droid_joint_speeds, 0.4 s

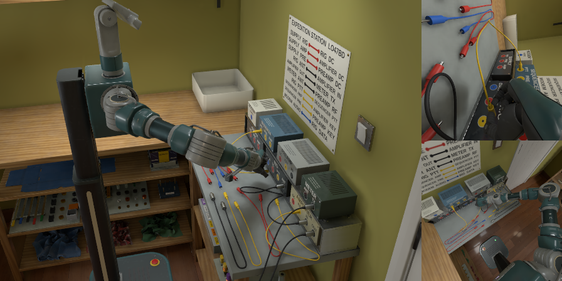R joints 88 52 -124 98 1 0 28, 592 -130 74, 67 3 -75, 1 100 5, 2, tips 17 34 106, 18 58 108, 7 45 62, -10 43 56, -22 42 51. Torso joints 728. Base. Camera 72 -1411 1031, 19 84 -51, 97 -23 -1

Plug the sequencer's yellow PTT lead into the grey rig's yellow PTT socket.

[-0.02, -0.02, 0.01, -0.05, 0.00, 0.04, 0.00, 1.00, -0.001, -0.004, 0.003, -0.001, 0.004, 0.002, 0.000, 0.000, 0.000, 0.000, 0.000, 0.000, 0.000, 0.000, 0.000, 0.000, 0.000, 0.000, 0.000]
